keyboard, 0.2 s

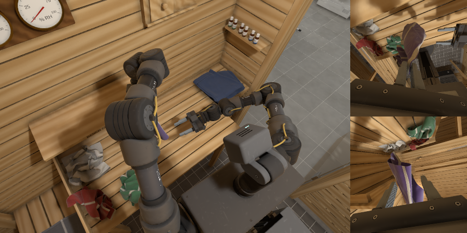R 40 944 514, -89 21 -40, 41 0 -91, 57. L -111 686 466, 3 98 -19, 100 -1 9, 11. Base. Camera 1189, 2 85 53, 100 -2 0

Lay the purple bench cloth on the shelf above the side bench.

R> d3 r6 w2 L> a3 r1 s1 k1 q7 x5
